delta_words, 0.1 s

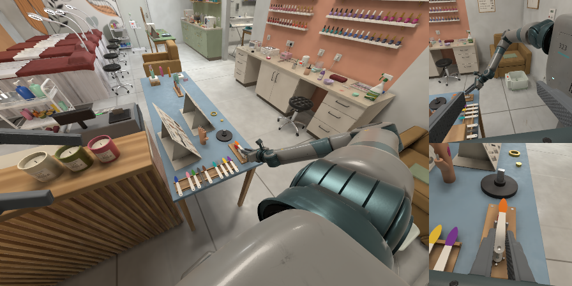R 196 708 610, -33 61 72, 91 0 42, 18. L -269 205 148, 89 35 29, 34 -10 -93, 128. Base. Camera 781, 0 72 69, 100 0 0

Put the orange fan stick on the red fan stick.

R right 2 down 1 away 1 tipaway 0 close 6 L right 0 tipaway 0 B500500500
